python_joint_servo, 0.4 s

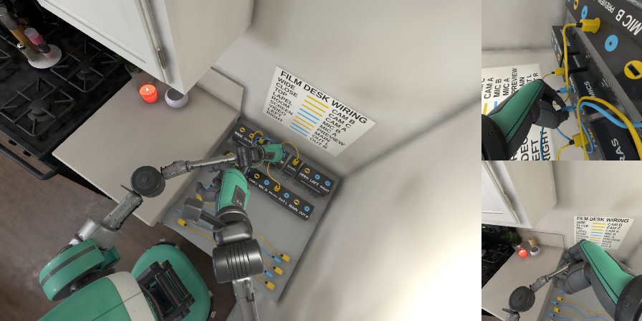R joints 136 7 -56 57 98 -84 62, 473 120 509, -20 64 -74, 95 30 0, 16, tips 15 25 124, 15 69 125, 6 43 74, -10 40 66, -22 39 59. L joints 107 20 -97 47 73 -33 -35, 836 163 98, 64 41 -65, -54 84 0, 0, tips 16 -37 124, 16 -58 125, 7 -45 62, -10 -43 56, -22 -42 51. Torso joints 170. Base. Camera 400 -21 1028, 29 23 -93, 77 -63 8
right.servo_j([2.377, 0.128, -0.971, 1.002, 1.716, -1.474, 1.082])
right.gripper.move(0.016)
right.move_thumb(0.015, 0.025, 0.124)
right.move_index(0.015, 0.069, 0.125)
right.move_middle(0.006, 0.043, 0.074)
right.move_ring(-0.010, 0.040, 0.066)
right.move_little(-0.022, 0.039, 0.059)
left.servo_j([1.871, 0.356, -1.693, 0.823, 1.283, -0.579, -0.614])
left.gripper.move(0.000)
left.move_thumb(0.016, -0.037, 0.124)
left.move_index(0.016, -0.058, 0.125)
left.move_middle(0.007, -0.045, 0.062)
left.move_ring(-0.010, -0.043, 0.056)
left.move_little(-0.022, -0.042, 0.051)
torso.move(0.170)
base.move(0.000, 0.000, 0.000)

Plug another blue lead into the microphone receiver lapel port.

right.servo_j([2.378, 0.126, -0.971, 0.999, 1.716, -1.474, 1.081])
right.move_little(-0.021, 0.039, 0.059)
left.servo_j([1.870, 0.356, -1.693, 0.820, 1.285, -0.580, -0.618])
left.move_thumb(0.019, -0.065, 0.111)
left.move_index(0.021, -0.030, 0.111)
left.move_middle(0.007, -0.044, 0.063)
left.move_little(-0.021, -0.042, 0.051)
